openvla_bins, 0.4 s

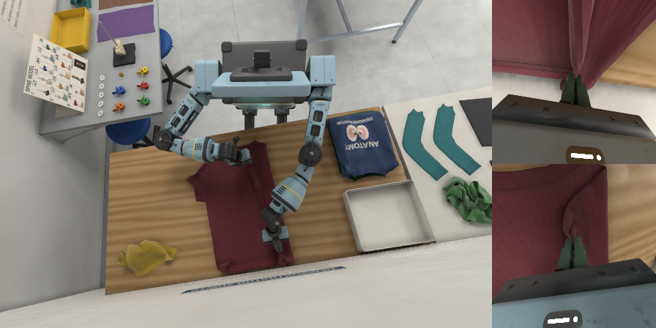R 14 -10 1291, 47 22 85, 86 -30 -40, 4. L 152 393 1155, 23 81 54, 97 -20 -11, 3. Base. Camera 1270, -9 -32 -94

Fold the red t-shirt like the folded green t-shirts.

125 134 145 129 140 123 1 127 132 138 127 130 127 0 128 128 128
